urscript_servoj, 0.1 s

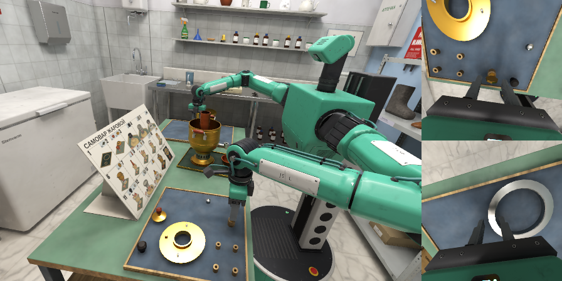R joints 103 58 -113 90 -83 77 -48, 620 -413 50, 0 0 -100, -98 21 0, 34. L joints 115 77 -120 123 92 -83 37, 450 394 76, 0 0 -100, -13 -99 0, 45. Torso joints 535. Base. Camera 557 852 541, -3 -90 -44, -100 0 8
servoj([1.7900, 1.0129, -1.9731, 1.5790, -1.4543, 1.3512, -0.8319]) # right
rq_move(175) # right
servoj([2.0094, 1.3485, -2.0878, 2.1471, 1.6024, -1.4425, 0.6378]) # left
rq_move(150) # left
set_torso([0.535])
set_base([0.000, 0.000, 0.0000])

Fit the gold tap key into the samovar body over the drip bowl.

servoj([1.9800, 1.3457, -2.0965, 2.1462, 1.5775, -1.4118, 0.6419]) # left
set_base([0.000, 0.000, -0.0001])
